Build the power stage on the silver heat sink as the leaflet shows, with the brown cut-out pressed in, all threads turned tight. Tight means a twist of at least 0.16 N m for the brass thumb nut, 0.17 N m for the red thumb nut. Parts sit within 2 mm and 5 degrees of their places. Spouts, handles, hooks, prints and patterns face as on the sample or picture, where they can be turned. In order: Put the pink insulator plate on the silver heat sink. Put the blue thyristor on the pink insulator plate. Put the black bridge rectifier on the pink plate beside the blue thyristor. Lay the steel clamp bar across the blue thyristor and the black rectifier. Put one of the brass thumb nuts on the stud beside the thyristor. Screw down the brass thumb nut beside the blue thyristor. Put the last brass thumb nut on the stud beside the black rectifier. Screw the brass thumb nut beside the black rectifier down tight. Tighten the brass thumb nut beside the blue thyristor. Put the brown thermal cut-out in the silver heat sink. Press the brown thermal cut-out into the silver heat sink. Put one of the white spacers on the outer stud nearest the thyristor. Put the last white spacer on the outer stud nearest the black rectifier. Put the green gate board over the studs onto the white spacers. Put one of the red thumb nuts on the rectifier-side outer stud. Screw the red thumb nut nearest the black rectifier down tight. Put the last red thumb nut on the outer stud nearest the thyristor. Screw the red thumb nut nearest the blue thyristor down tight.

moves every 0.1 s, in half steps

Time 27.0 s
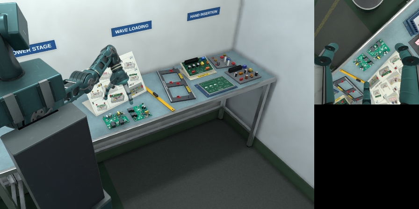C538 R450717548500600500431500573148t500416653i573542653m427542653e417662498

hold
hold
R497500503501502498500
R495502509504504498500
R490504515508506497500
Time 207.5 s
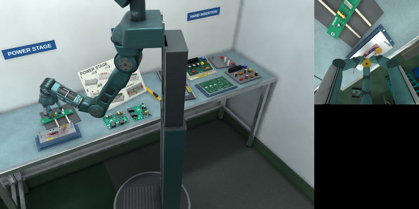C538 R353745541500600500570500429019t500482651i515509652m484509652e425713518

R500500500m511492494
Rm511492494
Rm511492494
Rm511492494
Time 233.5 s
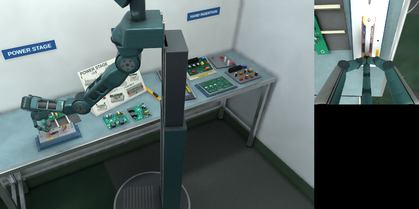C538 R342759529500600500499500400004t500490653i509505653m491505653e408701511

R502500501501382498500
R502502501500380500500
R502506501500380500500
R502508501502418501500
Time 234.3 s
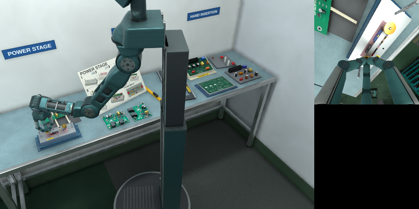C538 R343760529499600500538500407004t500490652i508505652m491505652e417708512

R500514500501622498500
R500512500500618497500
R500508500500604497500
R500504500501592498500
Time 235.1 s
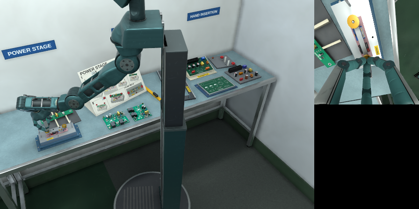C538 R342759529500600500464500407004t500489652i509505652m491505653e402694511

R503496500501402498500i499500500
R503500500500386500500
R503500500500380500500
R502500501500380500500
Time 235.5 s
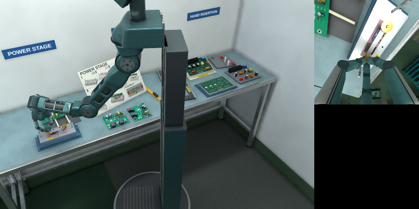C538 R342759529500600500552500415004t500489652i509505652m491505653e416707511

R500504503500382500500
R500510503502416501500
R502512501502508501500
R503514500500586500500
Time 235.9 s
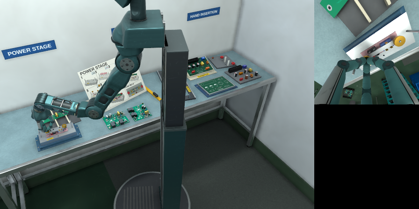C538 R343760529499600500573501432003t500489652i508505652m492505652e422712513

R501514498498618499500i501501500
R501514498498622499500
R500514500501624498500
R502510501503618497500t500500501
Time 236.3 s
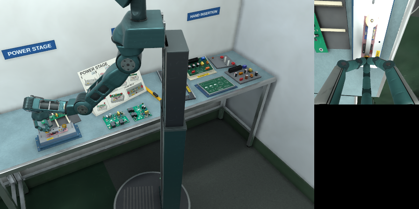C538 R342760529499600500494500400003t500490652i508505652m492504652e410702511

R500506500503602497500i501501501
R500502500500590497500m498501501
R500498500500556497500i501501501
R502496501501494498500
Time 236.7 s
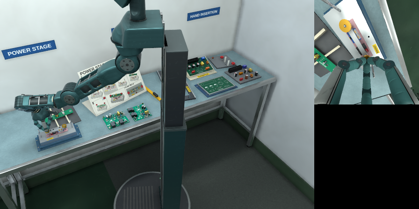C538 R342760529500600500447500415004t500490652i509505652m491505652e397688512

R502494501501444498500
R504494498500420500500i499500500
R503496500500402500500m501500500
R502500501500386500500
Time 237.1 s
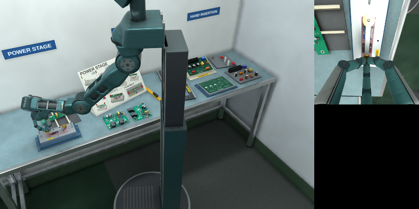C538 R342759529500600500510500400004t500490653i509505653m491505653e408701511

R502500501501380498500
R502502501501380498500
R502506501500382500500
R502508501500418503500
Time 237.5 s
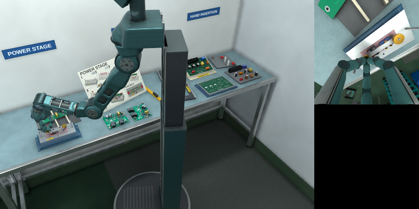C538 R342760529501600500582500442004t500490653i509505653m491505653e421711513

R503512503502508501500
R503514500500584500500
R503514500498618499500
R503514500498624499500
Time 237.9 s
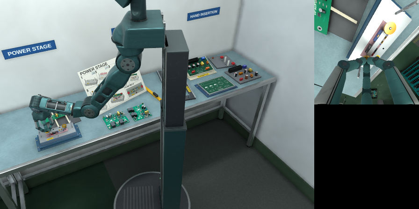C538 R343760529499600500538500407003t500490652i509505652m491505652e417708512

R501514498501624498500
R500512500501618498500m499500500
R500508500500604497500
R499504502500592497500
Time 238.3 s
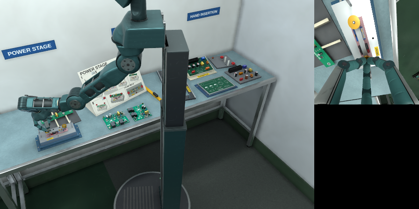C538 R342760529499600500467500406004t500490652i509505652m491505652e402694511

R499500502
R500496500501488498500i501500500
R503494500501442498500
R504494501501420498500
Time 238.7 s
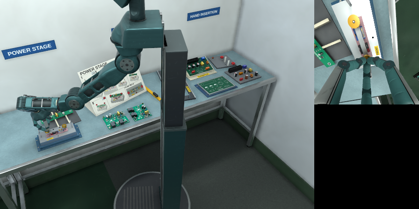C538 R342759529500600500473500404004t500490653i509505652m491505652e402694511

R503496500500400500500
R503500500500386500500
R502500501501380498500
R500502503501380498500
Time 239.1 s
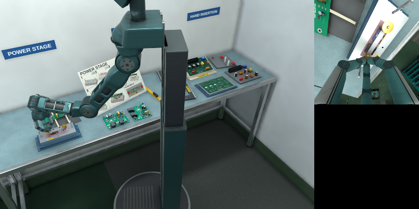C538 R342759529501600500554500416005t500490653i509505652m491505652e416707511

R502506501500380500500
R502506501499402502500
R499502502500450503500
R499502502
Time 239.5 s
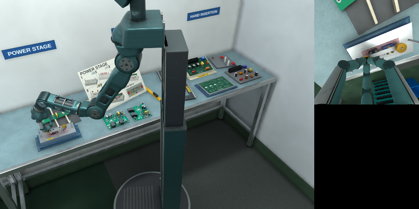C538 R342760529500600501590501457005t500490653i509505652m491505652e423713515

hold
hold
R503508500498550499500
R504512498498598499500
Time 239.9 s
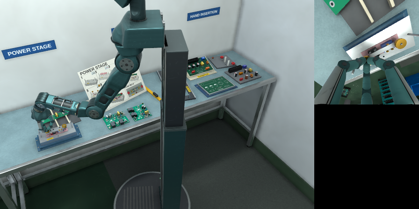C538 R342760529500600500584500445004t500489653i509505652m491505652e422712514

R504514498501618498500
R501512498501622498500t500501499
R501512498501624498500
R500512500501620498500i501500501m499500501
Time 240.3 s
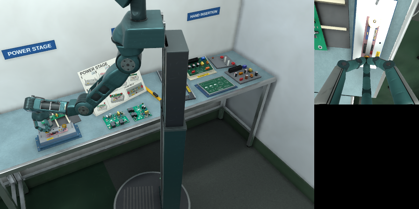C538 R343760529499600500500500400004t500489653i508505651m492505651e411703511

R500508500501608498500t500502499i501500502
R499502502501594498500m498501502
R499498502500568497500
R499496502500508497500m498501502
